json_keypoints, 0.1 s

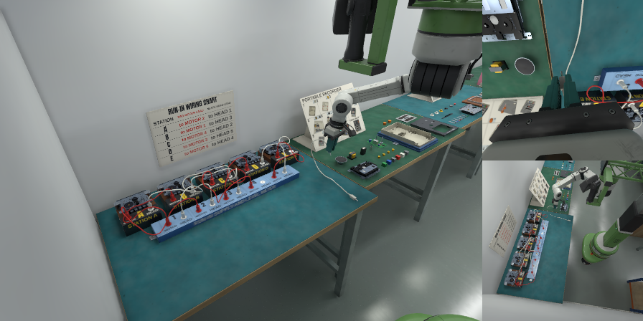R 743 -134 135, 13 2 -99, -14 99 0, 12. Base. Camera -19 802 812, 73 -43 -53, -54 -84 -5
{"arm": {"points": [727.1, -136.3, 254.0, 744.8, -149.7, 135.0, 740.5, -118.0, 135.1]}, "base": [0.0, 0.0, 0.000]}

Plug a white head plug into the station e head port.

{"arm": {"points": [748.9, -133.6, 254.7, 792.3, -136.0, 142.4, 788.7, -116.3, 142.4]}, "base": [0.0, -0.2, 0.000]}
